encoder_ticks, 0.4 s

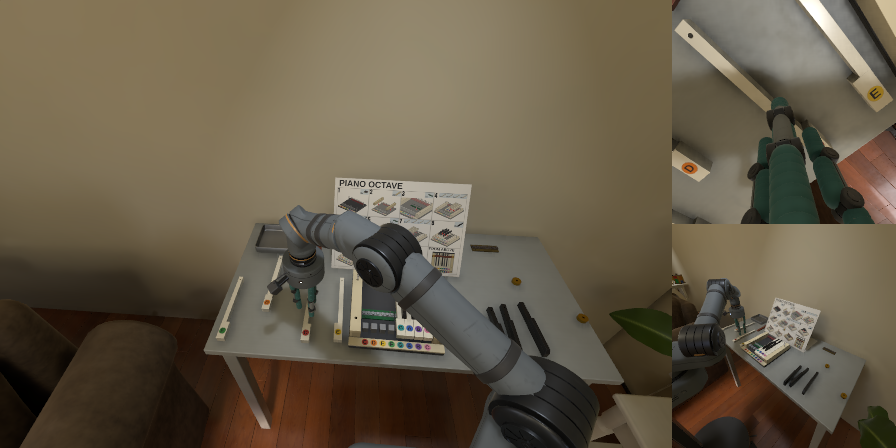R joints 35 -86 64 53 -21 74 29, 504 294 59, 0 0 -100, 0 -100 0, 35. Torso joints 738. Base. Camera 23 175 799, 74 6 -67, 8 -100 0
2447,1074,2779,2647,1815,2894,2382,35,738,0,0,2048

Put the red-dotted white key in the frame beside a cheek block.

2451,1070,2782,2648,1818,2886,2382,35,738,0,0,2048
